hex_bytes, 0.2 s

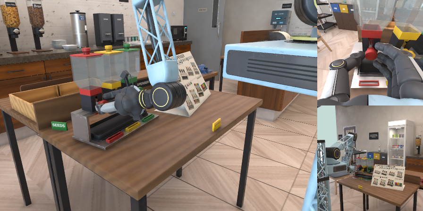R -194 268 782, -80 29 53, 55 -1 83, 32, tips 0 -26 176, 30 21 177, 0 29 178, -30 21 177. Base. Camera 409, 0 33 95, 100 1 0

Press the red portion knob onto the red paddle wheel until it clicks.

80780481D800800800E36800800800800800800800800800800800800800800800
